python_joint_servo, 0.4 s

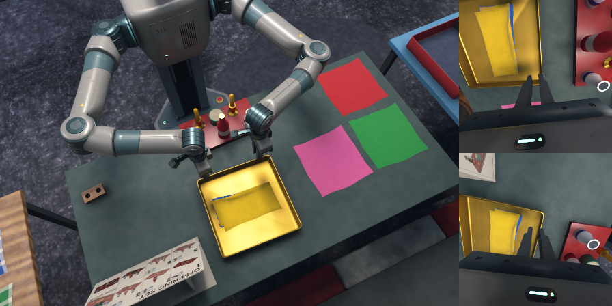R joints 98 29 -98 98 -86 83 -21, 628 -119 155, 4 0 -100, -100 1 -4, 17. L joints 86 26 -80 94 84 -97 -23, 643 98 156, 4 0 -100, -100 1 -4, 17. Torso joints 680. Base. Camera 1058 -155 1274, -38 13 -92, 41 91 -4
right.servo_j([1.711, 0.506, -1.717, 1.712, -1.501, 1.457, -0.363])
right.gripper.move(0.017)
left.servo_j([1.497, 0.447, -1.396, 1.638, 1.470, -1.695, -0.407])
left.gripper.move(0.017)
torso.move(0.680)
base.move(0.000, 0.000, 0.000)

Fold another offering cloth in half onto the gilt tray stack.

right.servo_j([1.716, 0.501, -1.707, 1.690, -1.456, 1.485, -0.385])
left.servo_j([1.504, 0.437, -1.388, 1.612, 1.511, -1.724, -0.411])
